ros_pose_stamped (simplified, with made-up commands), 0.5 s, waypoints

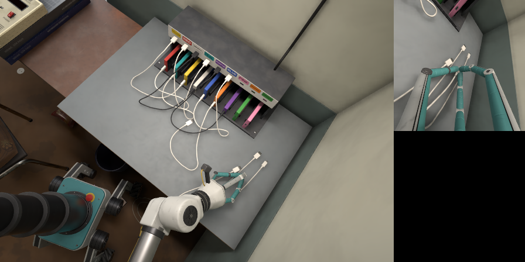R 348 -630 36, 60 -52 -60, -34 -85 40, 2, tips 0 -8 199, 5 2 199, -6 6 200. Base. Camera 180 -464 841, 32 3 -95, 33 -94 8
pose: {position: {x: 0.3481, y: -0.6304, z: 0.0363}, orientation: {x: 0.891, y: -0.085, z: 0.361, w: 0.260}}
gripper: {position: 0.0023}
thumb: {thumb_x: 0.0000, thumb_y: -0.0081, thumb_z: 0.1991}
index: {index_x: 0.0052, index_y: 0.0023, index_z: 0.1985}
middle: {middle_x: -0.0064, middle_y: 0.0061, middle_z: 0.1998}
base: {forward: 0.0000, left: 0.0000, turn_left: 0.000}

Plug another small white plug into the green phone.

pose: {position: {x: 0.3558, y: -0.6284, z: 0.0396}, orientation: {x: 0.890, y: -0.083, z: 0.364, w: 0.260}}
gripper: {position: 0.0007}
thumb: {thumb_x: 0.0000, thumb_y: 0.0044, thumb_z: 0.1944}
index: {index_x: -0.0084, index_y: -0.0050, index_z: 0.1924}
middle: {middle_x: 0.0092, middle_y: -0.0049, middle_z: 0.1917}
base: {forward: 0.0001, left: 0.0001, turn_left: 0.000}
